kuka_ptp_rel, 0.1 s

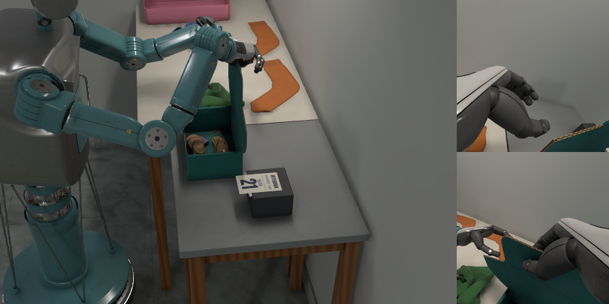R joints 78 15 -33 89 57 -84 52, 607 -18 287, -10 61 -79, 99 17 0, 0, tips 15 40 123, 18 53 125, 4 52 124. L joints 54 22 -17 77 80 -56 34, 666 112 192, -1 -95 -31, -100 1 0, 40, tips 15 -19 124, 21 -74 125, 4 -74 125. Torso joints 235. Base. Camera 387 -1530 1119, 10 79 -60, 99 -13 0

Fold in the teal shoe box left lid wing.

R: PTP_REL {A1 -0.52, A2 0.06, A3 -0.11, A4 0.14, A5 -0.20, A6 0.37, A7 -0.12}
L: PTP_REL {A1 -0.16, A2 0.03, A3 -0.03, A4 0.33, A5 -0.14, A6 0.05, A7 0.26}
L: GRIP(40.1)
